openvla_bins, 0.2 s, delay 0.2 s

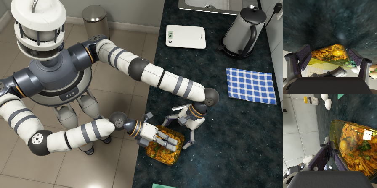R 118 198 802, 87 43 23, -40 37 84, 0. L 140 175 869, -44 71 56, 60 69 -40, 109. Camera 1766, 0 -51 -86

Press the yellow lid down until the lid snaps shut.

128 128 128 128 128 128 0 128 128 128 128 128 128 232
